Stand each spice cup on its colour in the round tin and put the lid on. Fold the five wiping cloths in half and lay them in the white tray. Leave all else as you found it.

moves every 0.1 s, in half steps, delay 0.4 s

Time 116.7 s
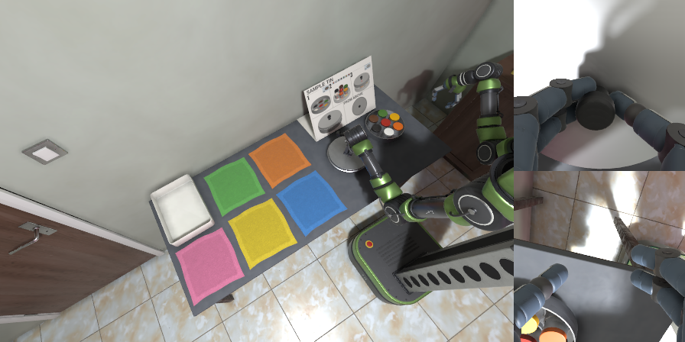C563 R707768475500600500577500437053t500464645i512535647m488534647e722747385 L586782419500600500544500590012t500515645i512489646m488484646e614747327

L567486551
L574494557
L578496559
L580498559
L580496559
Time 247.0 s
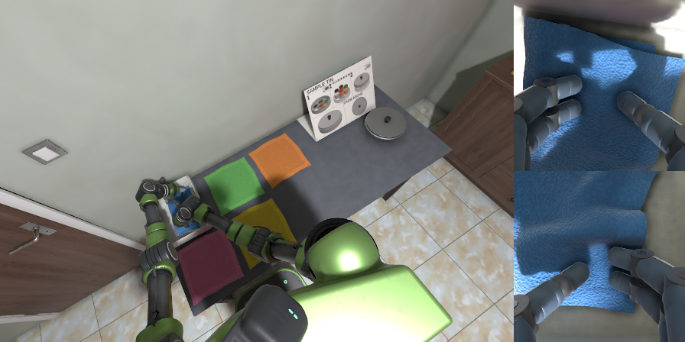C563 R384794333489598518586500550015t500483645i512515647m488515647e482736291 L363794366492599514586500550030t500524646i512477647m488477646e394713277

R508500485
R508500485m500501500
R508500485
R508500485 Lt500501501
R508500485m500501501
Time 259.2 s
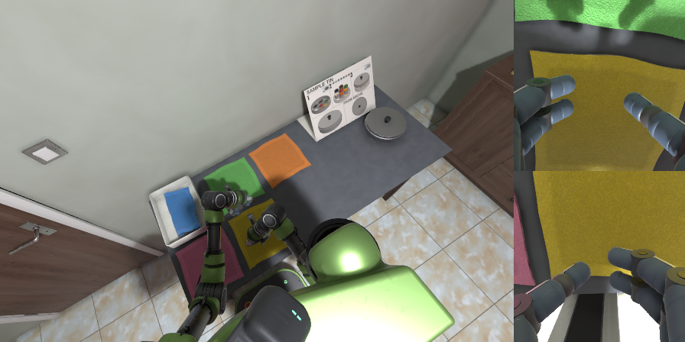C563 R473774304493600498586507551015t500484645i512516646m488515646e540748249 L454774341504600504586495551041t500530645i512472646m488471646e433744248

R507506495
hold
hold
hold
hold
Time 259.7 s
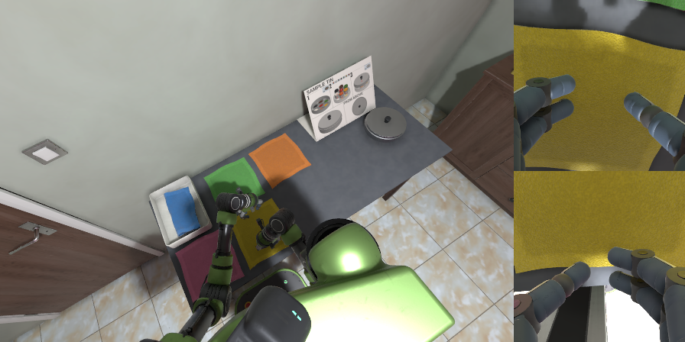C563 R482779302500600500586500551015t500484645i512516646m488515646e544746242 L463779339500600500586500551041t500530645i512472646m488471646e436744247

R498498498 L498498498
R496500497
hold
L498500498
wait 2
R500508498500502500500t500491500i500508500m500509500 L498508498500502500500
R500516498t500486500i500513500m500514500 L500516500
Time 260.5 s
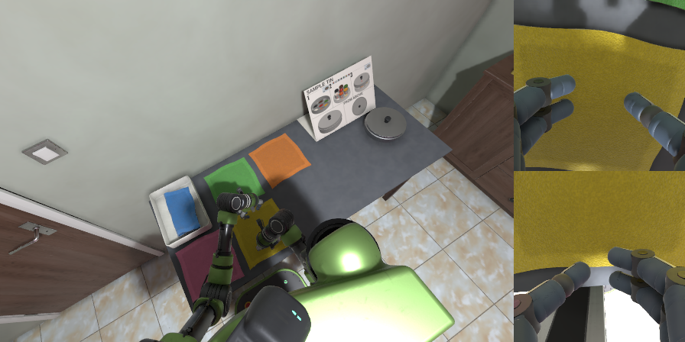C563 R482779302500600500586500551015t500484645i512516646m488515646e544746242 L463779339500600500586500551041t500530645i512472646m488471646e436744247

R500526500500504500500 L500524500500504500500
R498528502500506500500 L500528502500506500500
R498530502500506500500 L500530502502506500500
R500532502502506500500 L500532502502506500500
R500532502502506500500 L500532502500506500500
R500530502 L500530502
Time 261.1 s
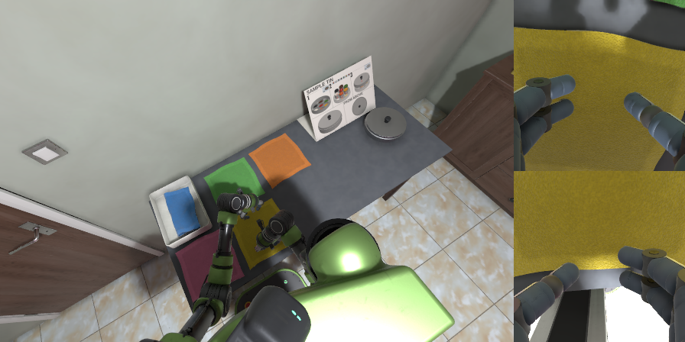C563 R482782302500600500587500550037t500472646i512526646m488526647e545746241 L463782339500600499587501550041t500530645i512472646m488471646e436744247

R498528502500504500500 L500526502500504500500
R500524500 L500524500
R500522498 L500522498
R500520498 L500520498
R500518498 L500518498
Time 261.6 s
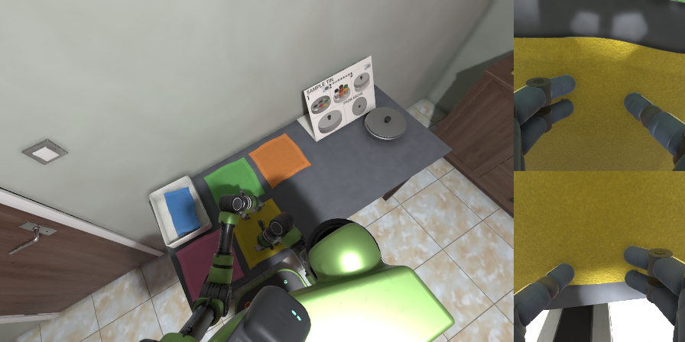C563 R481789303500600500589500546042t500470645i512528646m488529647e546745240 L463789340500600500589501546041t500530645i512472646m488471646e436744247

R498516498 L500516498
R498512498 L498512498
R500510498 L498508498
R500506498 L498506498
R500504498 L500506498
